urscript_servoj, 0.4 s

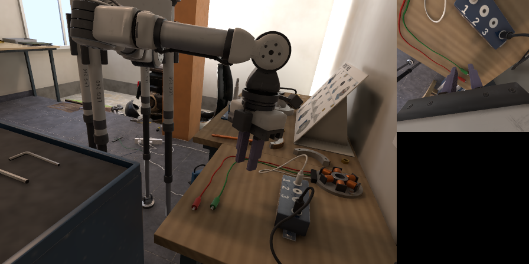R joints 45 103 -94 91 -78 88 -43, 790 -6 104, 0 -4 -100, 100 -4 0, 26. Torso joints 584. Base. Camera 1088 -351 356, -74 53 -40, 56 83 7
servoj([0.7935, 1.8044, -1.6422, 1.5934, -1.3668, 1.5292, -0.7458])
rq_move(195)
set_torso([0.584])
set_base([0.000, 0.000, 0.0000])

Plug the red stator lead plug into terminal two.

servoj([0.8335, 1.9298, -1.7426, 1.8292, -1.6289, 1.5554, -0.9919])
